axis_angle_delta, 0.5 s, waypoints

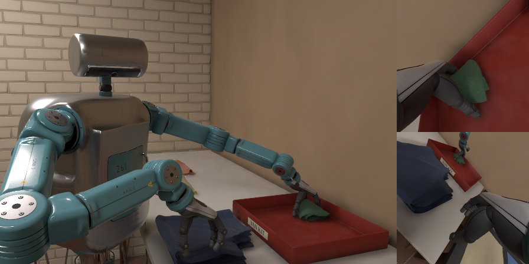R 413 -146 133, 0 0 -100, 68 73 0, 60, tips 15 10 124, 21 84 126, 4 84 125. L 647 467 24, 0 0 -100, -79 -61 0, 92, tips 15 7 125, 21 -101 125, 4 -100 126. Base. Camera 651 -861 520, -32 94 -14, 95 32 1

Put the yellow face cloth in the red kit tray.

right position: 0.0 0.0 0.0; gripper: 6.0; thumb: 0.0 0.0 0.0; index: 0.0 0.0 0.0; middle: 0.0 0.0 0.0
left position: -0.5 -0.7 8.7; rotation: 0.45 -0.11 -0.89 0.7; gripper: 9.2; thumb: 0.0 -0.1 0.0; index: 0.0 0.0 0.0; middle: 0.0 0.0 -0.1
base: 0.0 0.0 0.0
